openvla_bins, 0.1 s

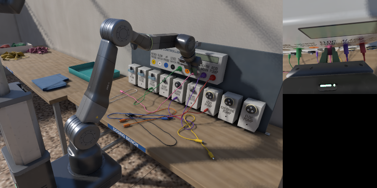R 303 -123 1099, 38 58 72, 71 31 -63, 13. Base. Camera 615, 1 -90 -43

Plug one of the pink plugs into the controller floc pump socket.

128 128 128 128 128 128 70 128 128 128
